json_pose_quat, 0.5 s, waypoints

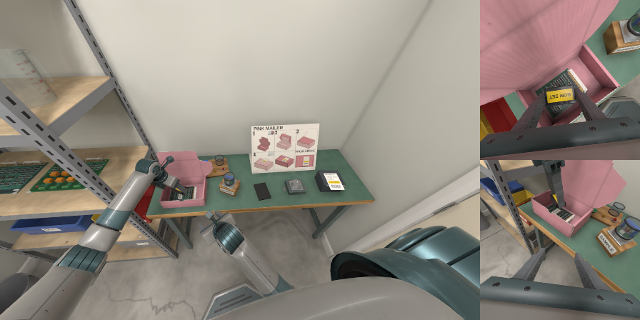R 476 15 908, 66 25 -71, 36 -93 1, 75. L 699 141 906, 23 -20 -95, -66 -75 0, 74. Base. Head -18 46. Camera 132 -24 1636, 66 -21 -72, -31 -95 0
{"right": {"position": [0.476, 0.015, 0.908], "rotation": [0.067, -0.909, -0.170, -0.375], "gripper": 0.075}, "left": {"position": [0.699, 0.141, 0.906], "rotation": [0.056, 0.925, -0.347, 0.144], "gripper": 0.074}, "base": [0.000, 0.000, 0.000], "head": [-0.313, 0.804]}

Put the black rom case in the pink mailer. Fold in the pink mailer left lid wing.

{"right": {"position": [0.475, 0.016, 0.908]}, "left": {"position": [0.699, 0.141, 0.852], "rotation": [0.056, 0.925, -0.345, 0.148], "gripper": 0.068}}
